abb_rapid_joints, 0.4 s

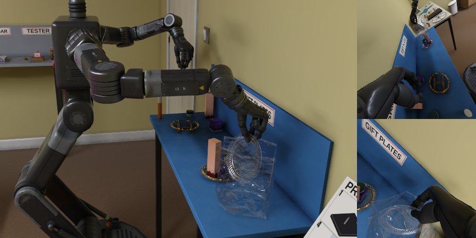R joints 45 79 -40 73 99 -54 -27, 484 -577 222, 8 2 -100, 98 19 8, 0, tips 15 39 125, 24 51 126, 6 53 125, -10 42 57, -22 41 52. L joints 70 55 -56 102 99 -76 -27, 450 200 284, 0 0 -100, -34 94 0, 14, tips 15 -32 125, 24 -62 125, 6 -61 125, -10 -40 66, -21 -39 60. Torso joints 363. Base. Camera 41 -1552 648, 21 92 -33, 98 -22 1
T_ROB_R: MoveAbsJ [44.7,79.0,-40.2,72.7,98.6,-53.9,-26.6], vmax, fine, tool0;
T_ROB_R: g_MoveTo 0.0;
T_ROB_R: Set_thumb [15.0,38.8,124.8];
T_ROB_R: Set_index [24.5,50.7,125.8];
T_ROB_R: Set_middle [6.2,53.0,124.7];
T_ROB_R: Set_ring [-10.4,42.3,57.2];
T_ROB_R: Set_little [-21.9,41.4,52.2];
T_ROB_L: MoveAbsJ [69.8,55.4,-56.0,102.4,99.0,-75.8,-27.3], vmax, fine, tool0;
T_ROB_L: g_MoveTo 14.4;
T_ROB_L: Set_thumb [15.0,-32.1,124.6];
T_ROB_L: Set_index [23.6,-61.6,125.2];
T_ROB_L: Set_middle [6.3,-61.4,125.2];
T_ROB_L: Set_ring [-9.8,-40.3,66.1];
T_ROB_L: Set_little [-20.8,-38.7,59.8];
Set_torso [362.7];
Set_base [0.0,0.0,0.0];

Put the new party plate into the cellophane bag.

T_ROB_R: MoveAbsJ [44.6,74.4,-44.1,70.1,88.2,-54.4,-15.4], vmax, fine, tool0;
T_ROB_R: g_MoveTo 0.5;
T_ROB_R: Set_thumb [17.4,47.5,122.1];
T_ROB_R: Set_index [23.0,46.1,124.0];
T_ROB_R: Set_middle [5.6,50.0,123.2];
T_ROB_R: Set_ring [-10.4,42.6,56.9];
T_ROB_R: Set_little [-21.2,40.6,52.8];
T_ROB_L: g_MoveTo 14.6;
T_ROB_L: Set_thumb [15.0,-32.2,124.6];
T_ROB_L: Set_index [23.6,-61.4,125.1];
T_ROB_L: Set_middle [6.3,-61.6,125.3];
T_ROB_L: Set_ring [-9.9,-40.7,65.9];
T_ROB_L: Set_little [-20.5,-38.6,59.7];
Set_base [-0.1,0.1,0.0];
